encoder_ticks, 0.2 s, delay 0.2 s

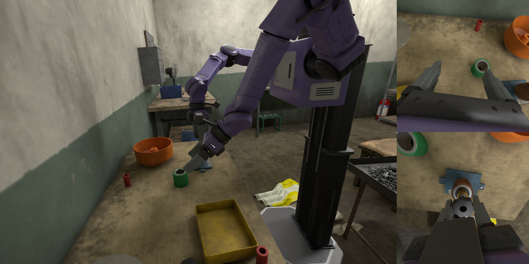R joints 103 -8 57 65 96 78 -164, 517 82 941, 0 0 -100, 43 -91 0, 42. L joints 138 32 -2 121 -18 32 143, 543 315 945, 72 -8 -69, -10 -99 0, 88. Torso joints 811. Camera 494 865 1246, 3 -94 -34, -100 -1 -7
3217,1961,2701,2787,3139,2935,178,42,3617,2418,2031,3427,1845,2418,3679,88,811

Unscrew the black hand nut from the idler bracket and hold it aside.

3289,2110,2688,2952,3138,2915,280,32,3556,2295,2129,3504,1873,2551,3656,88,810
